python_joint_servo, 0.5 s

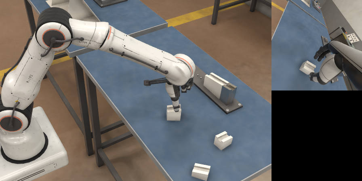R joints 24 25 96 27 65 -129, 650 -125 95, 12 -8 -99, 52 86 0, 60, tips 22 26 176, 34 107 178, 9 107 178, -14 57 93, -30 56 84. Torso joints 537. Base. Camera -10 -939 1050, 38 65 -66, 86 -51 0
arm.servo_j([0.426, 0.430, 1.674, 0.470, 1.142, -2.247])
arm.gripper.move(0.060)
arm.move_thumb(0.022, 0.026, 0.176)
arm.move_index(0.034, 0.107, 0.178)
arm.move_middle(0.009, 0.107, 0.178)
arm.move_ring(-0.014, 0.057, 0.093)
arm.move_little(-0.030, 0.056, 0.084)
torso.move(0.537)
base.move(0.000, 0.000, 0.000)

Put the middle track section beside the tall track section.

arm.servo_j([0.427, 0.448, 1.693, 0.494, 1.117, -2.266])
arm.move_thumb(0.022, 0.025, 0.176)
